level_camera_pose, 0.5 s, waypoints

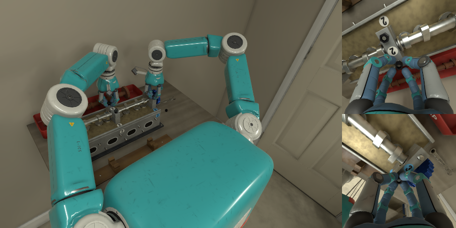R -11 567 794, 0 100 0, 81 0 59, 9, tips 0 -11 123, 11 0 123, 0 12 123, -12 0 123. L -190 566 714, -1 100 0, -47 0 -88, 21, tips 0 17 123, 17 0 123, 0 -17 123, -17 0 123. Base. Camera 732, 8 64 76, 99 -12 0
R497642448500600500581500559009t500500500i500500500m500500500r500500500 L453641429499600500453500412021t500500500i500500500m500500500r500500500 B500500500

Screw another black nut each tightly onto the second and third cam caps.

R497642448500600500578500562015t500496500i504500500m500504500r496500500 L453641428500600500448500414000t500492500i491500499m500509499r508500500
